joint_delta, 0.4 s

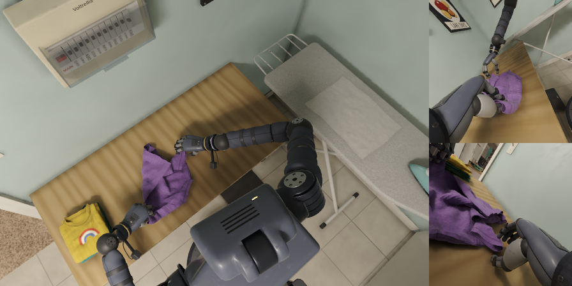R joints 43 46 -82 93 18 -9 40, 527 -111 25, 25 27 -93, 65 66 37, 41, tips 15 19 124, 21 74 125, 4 75 125, -13 75 122, -28 77 109. L joints -8 29 -4 109 79 -71 -64, 381 158 67, 5 -34 -94, -30 89 -34, 0, tips 13 -42 125, 22 -49 125, 6 -52 126, -13 -47 122, -27 -49 109. Torso joints 801. Base. Camera 81 70 1266, 30 -24 -92, -62 -78 0

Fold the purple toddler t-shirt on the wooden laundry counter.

R503486497482501504499488t500505500i500492500m500492500r500492500l500492500 L501500500499500500500500t507465481i497521489m499511494r500500500l500500500 B500500500
